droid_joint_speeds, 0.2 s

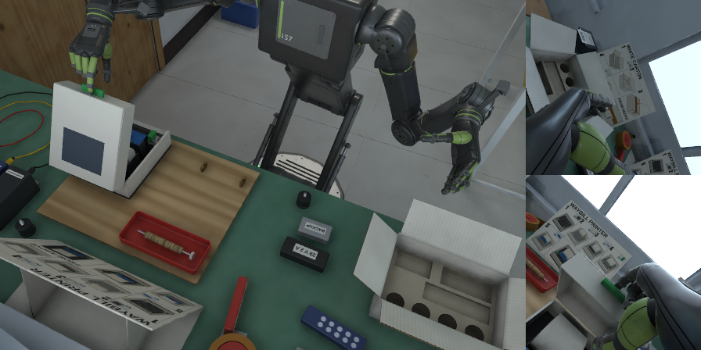R joints 38 62 -8 108 73 -68 3, 527 -342 291, 36 14 -92, 86 33 38, 51, tips 15 2 124, 15 91 125, 6 44 74, -10 40 65, -21 39 59. L joints -5 23 67 136 69 -80 89, 352 447 310, 83 -56 1, -52 -78 35, 96, tips 15 12 123, 21 -106 124, 4 -106 125, -13 -107 122, -28 -104 102. Torso joints 427. Base. Camera 1064 370 1004, -55 -26 -79, -49 87 5

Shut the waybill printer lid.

[-1.38, 0.20, 1.17, 0.50, 0.36, 0.16, -0.25, 0.49, 0.000, 0.000, 0.000, 0.000, 0.000, 0.000, 0.000, 0.000, 0.000, 0.000, 0.000, 0.000, 0.000, 0.000, 0.000, 0.00, 0.00, 0.00, 0.00, 0.00, 0.00, 0.00, 0.00, 0.000, 0.000, 0.000, 0.000, 0.000, 0.000, 0.000, 0.000, 0.000, 0.000, 0.000, 0.000, 0.000, 0.000, 0.000, 0.001, 0.000, 0.000, 0.00]
